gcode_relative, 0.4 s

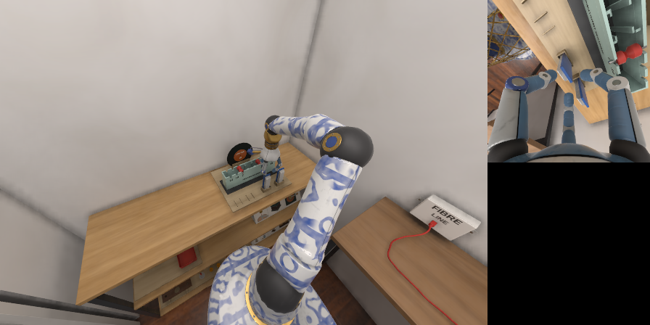R 473 -235 958, 1 0 -100, 56 -83 0, 43, tips 0 -30 147, 26 14 147, -26 15 146. Base. Camera 15 115 1533, 66 -32 -68, -43 -90 0

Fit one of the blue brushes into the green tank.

G91 G1 X0.6 Y1.0 Z-20.5 A-0.4 B0.2 C-0.1 S43.1
